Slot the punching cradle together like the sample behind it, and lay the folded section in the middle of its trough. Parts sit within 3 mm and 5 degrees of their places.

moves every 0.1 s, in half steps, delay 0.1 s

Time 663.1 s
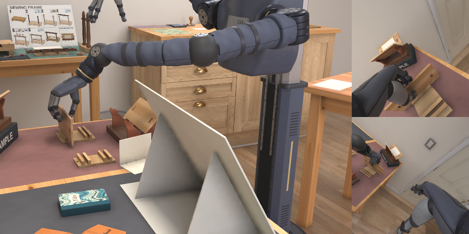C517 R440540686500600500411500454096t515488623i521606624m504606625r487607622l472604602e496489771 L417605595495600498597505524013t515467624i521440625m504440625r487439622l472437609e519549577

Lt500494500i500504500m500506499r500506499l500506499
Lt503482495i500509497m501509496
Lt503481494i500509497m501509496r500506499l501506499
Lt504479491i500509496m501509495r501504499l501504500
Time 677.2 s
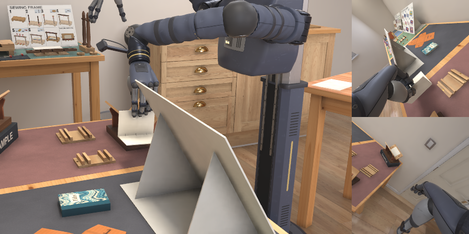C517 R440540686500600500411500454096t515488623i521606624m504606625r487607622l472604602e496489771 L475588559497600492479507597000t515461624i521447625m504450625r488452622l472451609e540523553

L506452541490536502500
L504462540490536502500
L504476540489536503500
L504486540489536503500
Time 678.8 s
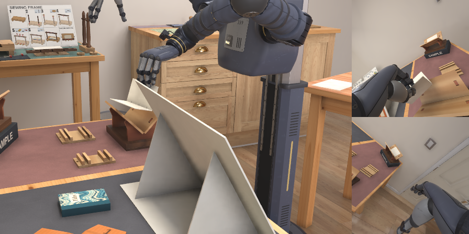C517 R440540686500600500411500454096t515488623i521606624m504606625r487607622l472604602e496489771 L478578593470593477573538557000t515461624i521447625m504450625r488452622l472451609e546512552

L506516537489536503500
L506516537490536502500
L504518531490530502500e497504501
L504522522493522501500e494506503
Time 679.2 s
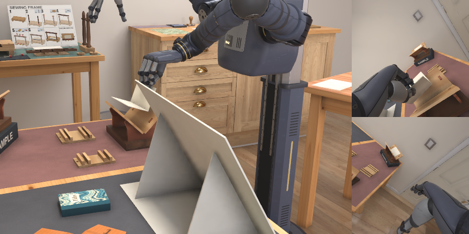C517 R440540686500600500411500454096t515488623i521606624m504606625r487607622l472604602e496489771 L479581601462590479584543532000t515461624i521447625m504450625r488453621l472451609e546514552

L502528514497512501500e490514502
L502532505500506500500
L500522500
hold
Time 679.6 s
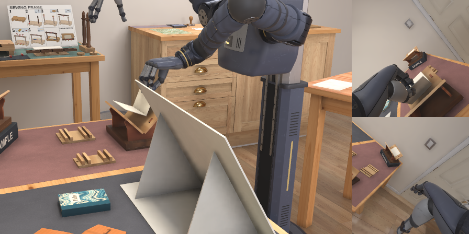C517 R440540686500600500411500454096t515488623i521606624m504606625r487607622l472604602e496489771 L479587604460589480587544521000t515461624i521447625m504450625r488453621l472451609e544516552

L500500500
hold
L500500500499500502500
L501504498497500505500
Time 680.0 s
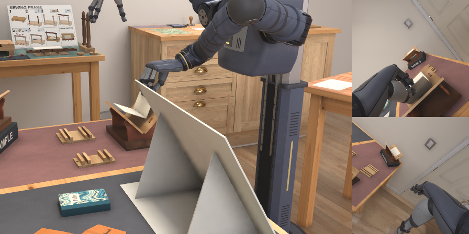C517 R440540686500600500411500454096t515488623i521606624m504606625r487607622l472604602e496489771 L479588604459589480587544521000t515461624i521447625m504450625r488453621l472451609e544517552

L503510499496502507500
L504514500497504510500
L504514500497504510500e498530495
L503514499496502507500e503538490
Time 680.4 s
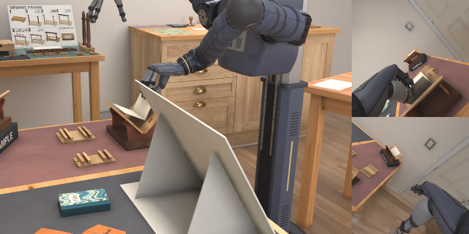C517 R440540686500600500411500454096t515488623i521606624m504606625r487607622l472604602e496489771 L479590604454586479585550518000t515461624i521447625m504450625r488453621l472451609e543520552

L501514498497500505500e502534492
L500510500e499520497
hold
hold
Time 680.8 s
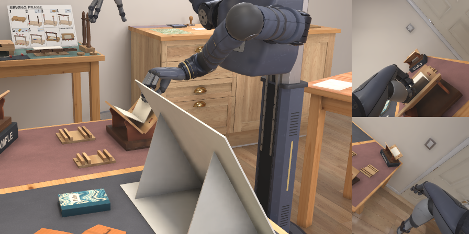C517 R440540686500600500411500454096t515488623i521606624m504606625r487607622l472604602e496489771 L479592604451584478583553517000t515461624i521447625m504450625r488453621l472451609e543526550

hold
L498496499t500492497i499505498m500503499
L496494500t500497499i500502499m500501499r500501500
L496492500t500501500i500499500m500499500r500499500l500499500
L502490501t500502500i500498500m500497500r500497500l500497500
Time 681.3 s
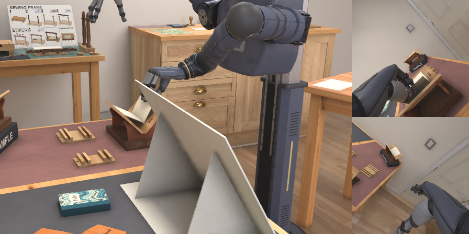C517 R440540686500600500411500454096t515488623i521606624m504606625r487607622l472604602e496489771 L479591604451584478583553517000t515462624i521447625m504450625r488453621l472451609e543526550

L508484502t500503500i500497500m500496500r500496500l500496500
L512478504t500504500i500496500m500496500r500495500l500495500
L514472507t500505500i500494500m500491500r500492500l500491500
L516468508t500503500i500495500r500491500
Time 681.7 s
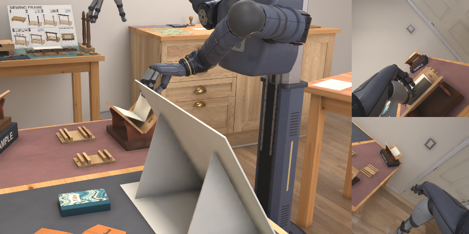C517 R440540686500600500411500454096t515488623i521606624m504606625r487607622l472604602e496489771 L480588604451584478583553517005t515465624i521444625m504446625r488449621l472447609e544524550

L511478506r500491500l500494500e504482500
Ll500495500e500488500
hold
hold
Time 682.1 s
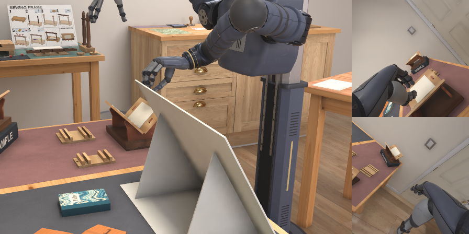C517 R440540686500600500411500454096t515488623i521606624m504606625r487607622l472604602e496489771 L482584606451584478583553517014t515468624i521439625m504439625r488439621l472439609e545521550

hold
hold
L504478502t500508500i500491500m500491500r500492500l500491500
L505454503t500517500i500483500m500484500r500488500l499484500
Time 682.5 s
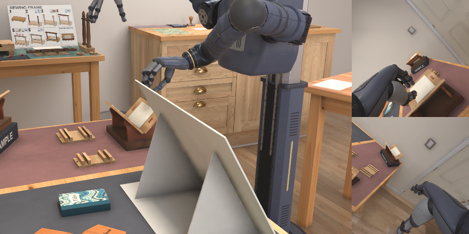C517 R440540686500600500411500454096t515488623i521606624m504606625r487607622l472604602e496489771 L482584605451584478583553517015t515468624i521439625m504438625r488438621l472436609e545521550

L505434503t500523500i500477500m500482500r500482501l500480500e524452497
L505424503m500484500r500486501l501487500e530446498
L504424502r500488500e534444500
L502432501l501497500
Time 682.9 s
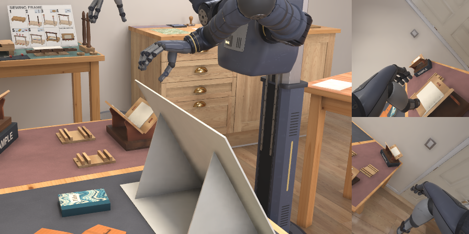C517 R440540686500600500411500454096t515488623i521606624m504606625r487607622l472604602e496489771 L483569606451584478583553517059t515490624i521416626m504418625r487419622l472415610e550513549

L500448500l500497500
L500466500
L500484500
L500494500
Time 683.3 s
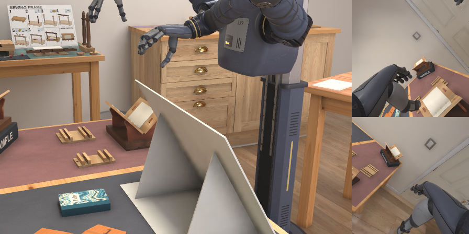C517 R440540686500600500411500454096t515488623i521606624m504606625r487607622l472604602e496490771 L483560606451584478583553517063t515492624i521414625m504415625r487414622l473412610e555506549

hold
hold
hold
hold
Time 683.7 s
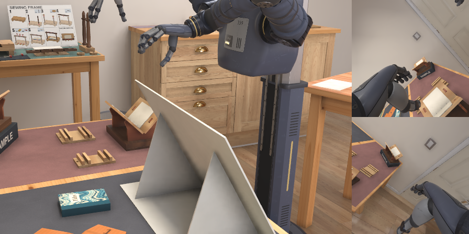C517 R440540686500600500411500454096t515488623i521606624m504606625r487607622l472604602e496490771 L483559606451584478583553517063t515492624i521414625m504415625r487414622l473412610e555505549

hold
hold
hold
hold
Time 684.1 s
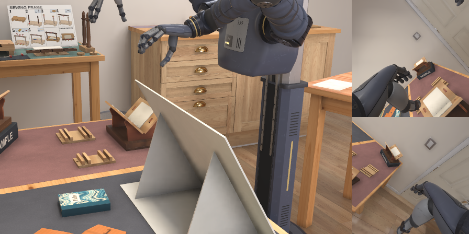C517 R440540686500600500411500454096t515488623i521606624m504606625r487607622l472604602e496490771 L483559606451584478583553517063t515492624i521414625m504415625r487414622l473412610e555505549

done
